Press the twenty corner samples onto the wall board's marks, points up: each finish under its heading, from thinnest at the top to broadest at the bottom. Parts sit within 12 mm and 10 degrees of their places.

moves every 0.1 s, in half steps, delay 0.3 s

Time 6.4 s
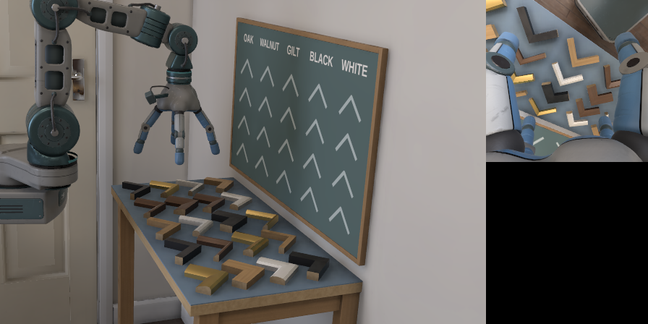C516 R466608644500600500484500599160t500407658i593500658m500593658r407500658e400527620

hold
B505500496
B518500488
B532499478
B538499473
B534499477
R497498499 B522500487
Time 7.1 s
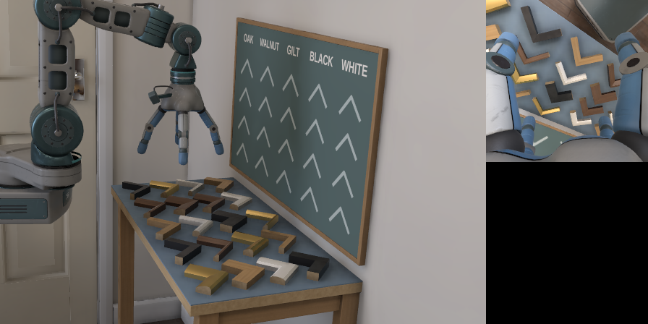C516 R473608641500600500488500599160t500407658i593500658m500593658r407500658e406527620

hold
hold
hold
hold
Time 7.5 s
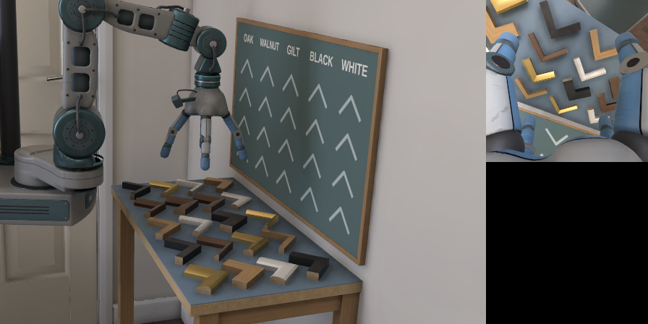C516 R483608637500600500493500600160t500407658i593500658m500593658r407500658e414527618

hold
hold
hold
R500510500e500510500
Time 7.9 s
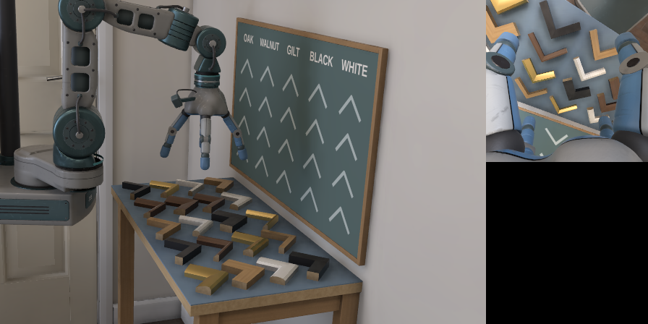C516 R483608637500600500492500600160t500407658i593500658m500593658r407500658e415527619

R500526500e500526500
R500542500e500540500
R500552500e502544499
R500552500e502544499
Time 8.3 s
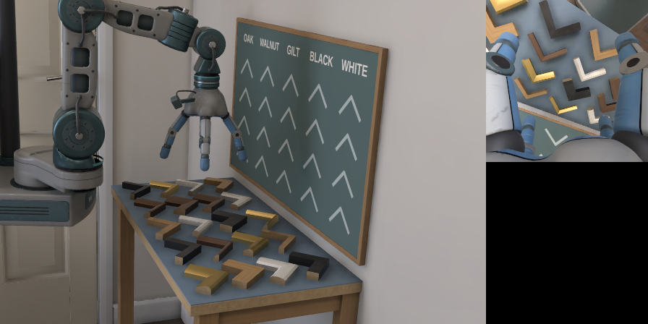C516 R482611637500600500492500600160t500407658i593500658m500593658r407500658e415529619

R500548500e500544500
R500544500e500544500
R500540500e498544501
R500528500e496542500
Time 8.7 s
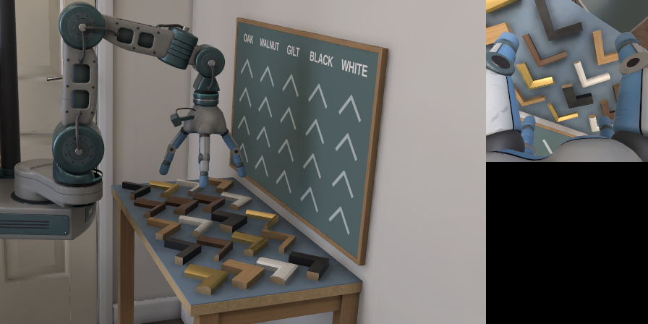C516 R483622637500600500492500600160t500407658i593500658m500593658r407500658e415538618

hold
hold
R500500500
hold
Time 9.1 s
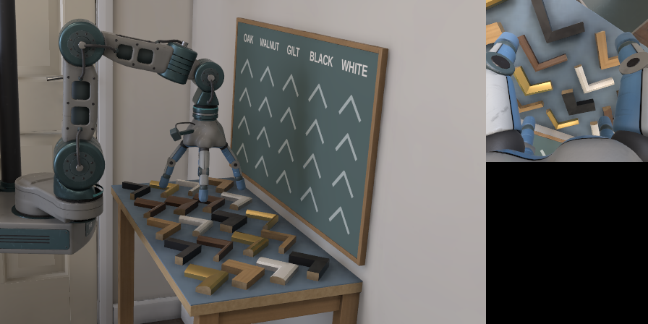C516 R483628637500600500492500600160t500407658i593500658m500593658r407500658e415545619

hold
R500502500500502500500t500501500i499500500m500499500r501500500
R499504496500516500500t500512500i488500500m500488500r512500500
R496508495500532500500
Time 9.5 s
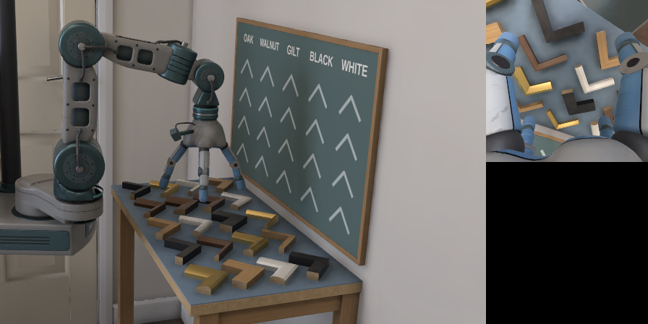C516 R483627637500600500492500600160t500407658i593500658m500593658r407500658e415546619

R494512491500540500500t500511499i489500499m500489499r511500499
R494514491500540500500t500511499i490500499m500490499r510500499
R494514490500540500500t500512500i489500500m500489500r511500500
R492514490500540500500t500513500i488500500m500488500r512500500
